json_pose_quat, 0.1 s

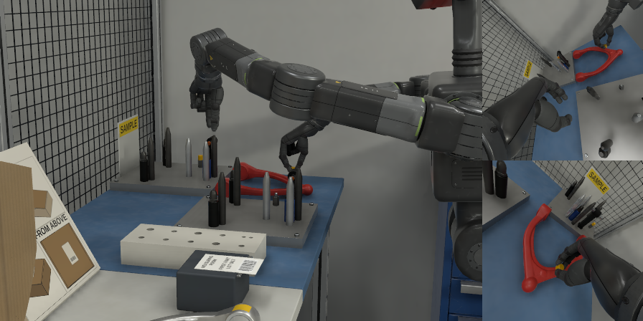R 449 -380 72, 0 0 -100, 100 -4 0, 4, tips 16 37 124, 24 56 125, 7 56 126, -10 41 58, -21 40 53. L 600 -50 252, 0 0 -100, -33 94 0, 32, tips 15 -23 124, 24 -70 126, 6 -71 125, -10 -40 66, -21 -39 59. Base. Camera 157 1599 562, 21 -95 -23, -98 -22 0
{"right": {"position": [0.449, -0.380, 0.072], "rotation": [0.001, -0.722, -0.692, -0.001], "gripper": 0.004, "thumb": [0.016, 0.037, 0.124], "index": [0.024, 0.056, 0.125], "middle": [0.007, 0.056, 0.126], "ring": [-0.010, 0.041, 0.058], "little": [-0.021, 0.040, 0.053]}, "left": {"position": [0.600, -0.050, 0.252], "rotation": [0.000, 0.170, -0.985, 0.001], "gripper": 0.032, "thumb": [0.015, -0.023, 0.124], "index": [0.024, -0.070, 0.126], "middle": [0.006, -0.071, 0.125], "ring": [-0.010, -0.040, 0.066], "little": [-0.021, -0.039, 0.059]}, "base": [0.000, 0.000, 0.000]}

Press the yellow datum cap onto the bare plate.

{"right": {"position": [0.453, -0.307, 0.084], "rotation": [0.001, -0.698, -0.717, -0.001], "gripper": 0.000, "thumb": [0.016, 0.059, 0.116], "index": [0.021, 0.045, 0.121], "middle": [0.006, 0.044, 0.120], "ring": [-0.010, 0.041, 0.057], "little": [-0.021, 0.041, 0.052]}, "left": {"index": [0.023, -0.071, 0.126], "little": [-0.022, -0.039, 0.059]}}
